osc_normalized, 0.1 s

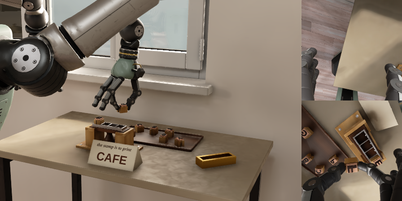R 453 -325 129, -9 9 -99, -73 67 13, 20, tips 0 -20 144, 23 84 142, 0 18 146, -23 84 142. L 538 0 151, 0 0 -100, 0 -100 0, 126, tips 0 76 145, 23 -74 147, 0 -74 147, -23 -74 147. Camera -778 -679 461, 95 20 -24, 22 -98 2

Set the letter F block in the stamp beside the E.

[-0.076, 0.071, -0.007, 0.001, -0.005, 0.232, 0.92, 0.000, 0.000, 0.000, 0.000, -0.007, 0.002, 0.000, 0.000, 0.000, 0.000, 0.000, 0.000, 0.000, 0.000, 0.000, 0.000, 0.000, 0.000, -1.00, 0.000, 0.000, 0.000, 0.000, 0.000, 0.000, 0.000, 0.000, 0.000, 0.000, 0.000, 0.000]
